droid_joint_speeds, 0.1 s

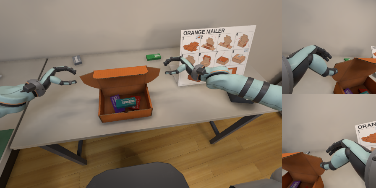R joints 34 72 -45 109 48 -3 89, 523 -193 201, 20 88 -43, 97 -12 21, 36, tips 13 15 105, 18 63 105, 3 64 105. L joints 36 75 -48 108 -26 2 162, 522 205 201, 19 -88 -44, -97 -10 -21, 36, tips 13 -15 104, 18 -64 105, 3 -64 105. Torso joints 286. Base. Head -8 49. Camera 112 -12 586, 59 -10 -80, -15 -99 1

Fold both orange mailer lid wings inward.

[0.00, 0.01, -0.01, 0.02, -0.48, 0.00, 0.48, 0.56, 0.000, 0.000, 0.000, 0.000, 0.000, 0.000, 0.000, 0.000, 0.000, 0.00, 0.00, 0.00, 0.00, 0.00, 0.00, 0.00, 0.55, 0.000, 0.000, 0.000, 0.000, 0.000, 0.000, 0.000, 0.000, 0.000, -0.001, 0.000, 0.000, 0.00, 0.00, 0.00]
